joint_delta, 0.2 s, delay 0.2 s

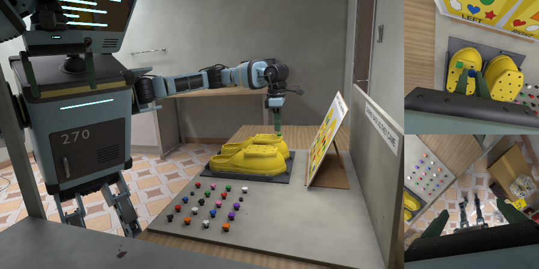R joints 140 25 -72 95 -63 115 -101, 419 -107 407, 0 0 -100, 0 -100 0, 110. L joints 127 76 -100 76 -87 91 -152, 475 601 153, 1 0 -100, 49 -87 1, 18. Torso joints 421. Base. Camera 1091 -239 440, -77 58 -28, 62 78 -10

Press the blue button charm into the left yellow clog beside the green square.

L475500495502501470502482
